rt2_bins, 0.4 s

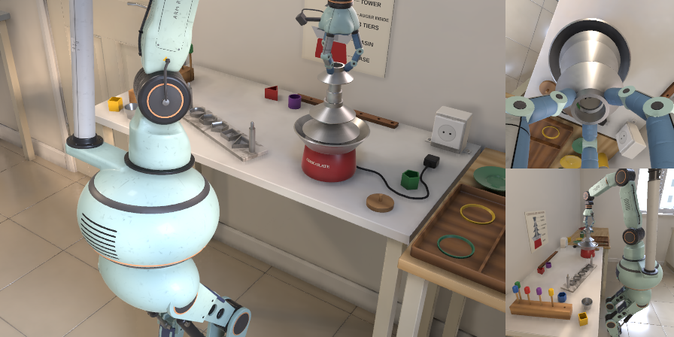R 331 -247 299, 1 -1 -100, 100 0 1, 36, tips 0 -25 146, 22 14 146, -22 13 146. Base. Camera -889 -891 828, 69 51 -52, 59 -80 0

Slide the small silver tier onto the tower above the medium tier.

0 128 128 122 127 126 128 218 128 128 128 128 128 128 128 128 128 128 128 128
